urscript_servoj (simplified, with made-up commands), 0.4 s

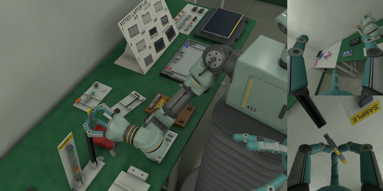R joints 31 20 -19 119 -13 -143 68, 463 -450 1058, 19 -98 -4, 48 6 87, 13, tips 0 -15 131, 16 8 132, -10 4 130. L joints 80 49 -43 144 -139 66 -74, 430 55 1255, 61 -79 -11, -78 -56 -28, 142, tips 0 82 147, 71 -41 147, -71 -41 147. Torso joints 340. Base. Camera 894 127 1881, -54 -44 -72, -63 78 0
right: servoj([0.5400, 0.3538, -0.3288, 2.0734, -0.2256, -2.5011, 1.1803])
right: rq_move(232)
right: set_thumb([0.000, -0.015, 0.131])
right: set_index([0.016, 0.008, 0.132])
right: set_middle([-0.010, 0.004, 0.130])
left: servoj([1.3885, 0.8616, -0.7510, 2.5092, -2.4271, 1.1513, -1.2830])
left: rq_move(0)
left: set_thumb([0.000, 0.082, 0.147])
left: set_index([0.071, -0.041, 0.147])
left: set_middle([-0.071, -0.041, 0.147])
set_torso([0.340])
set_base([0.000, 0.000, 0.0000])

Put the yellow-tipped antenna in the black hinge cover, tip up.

right: servoj([0.5348, 0.3567, -0.3265, 2.0738, -0.2249, -2.4977, 1.1822])
right: rq_move(255)
right: set_thumb([0.000, -0.014, 0.130])
right: set_index([0.010, 0.006, 0.129])
right: set_middle([-0.006, 0.004, 0.129])
set_base([0.000, 0.000, 0.0002])
